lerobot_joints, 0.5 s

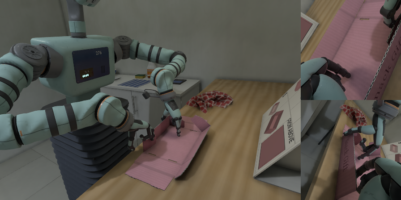R joints 50 60 -55 120 83 -55 12, 420 -104 34, 3 7 -100, 38 92 7, 43, tips 13 2 100, 13 78 100, 5 37 63. L joints 72 42 -73 110 79 -93 96, 446 52 24, -25 9 -97, -92 28 26, 54, tips 13 6 103, 13 -83 105, 5 -37 63. Torso joints 230. Base. Camera 746 -498 376, -54 77 -34, 83 55 -8
{"right_j1.pos": 49.5, "right_j2.pos": 59.8, "right_j3.pos": -55.1, "right_j4.pos": 119.8, "right_j5.pos": 82.9, "right_j6.pos": -55.5, "right_j7.pos": 12.3, "right_grip.pos": 53, "right_thumb_x.pos": 12.8, "right_thumb_y.pos": 1.6, "right_thumb_z.pos": 99.6, "right_index_x.pos": 12.8, "right_index_y.pos": 77.5, "right_index_z.pos": 99.8, "right_middle_x.pos": 4.7, "right_middle_y.pos": 36.6, "right_middle_z.pos": 62.5, "left_j1.pos": 72.1, "left_j2.pos": 41.8, "left_j3.pos": -73.0, "left_j4.pos": 110.4, "left_j5.pos": 79.2, "left_j6.pos": -93.1, "left_j7.pos": 96.0, "left_grip.pos": 67, "left_thumb_x.pos": 13.3, "left_thumb_y.pos": 6.2, "left_thumb_z.pos": 103.0, "left_index_x.pos": 13.1, "left_index_y.pos": -83.4, "left_index_z.pos": 105.2, "left_middle_x.pos": 5.2, "left_middle_y.pos": -36.9, "left_middle_z.pos": 62.9, "t1.pos": 230.0, "forward.pos": 0.0, "left.pos": 0.0, "turn_left.pos": 0.0}

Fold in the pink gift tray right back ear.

{"right_j1.pos": 56.2, "right_j2.pos": 63.3, "right_j3.pos": -52.1, "right_j4.pos": 112.4, "right_j5.pos": 96.8, "right_j6.pos": -57.8, "right_j7.pos": 6.0, "right_grip.pos": 53, "right_thumb_x.pos": 12.7, "right_thumb_y.pos": 1.6, "right_thumb_z.pos": 99.6, "right_index_x.pos": 13.0, "right_index_y.pos": 77.7, "right_index_z.pos": 100.4, "right_middle_x.pos": 5.7, "right_middle_y.pos": 36.6, "right_middle_z.pos": 62.6, "left_j1.pos": 71.8, "left_j2.pos": 41.3, "left_j3.pos": -73.4, "left_j4.pos": 109.2, "left_j5.pos": 80.4, "left_j6.pos": -92.9, "left_j7.pos": 95.0, "left_grip.pos": 49, "left_thumb_x.pos": 12.5, "left_thumb_y.pos": 5.1, "left_thumb_z.pos": 103.7, "left_index_x.pos": 14.8, "left_index_y.pos": -73.9, "left_index_z.pos": 106.9, "left_middle_x.pos": 5.2, "left_middle_y.pos": -36.0, "left_middle_z.pos": 62.3, "t1.pos": 229.6, "forward.pos": -0.1, "left.pos": 0.0, "turn_left.pos": 0.0}
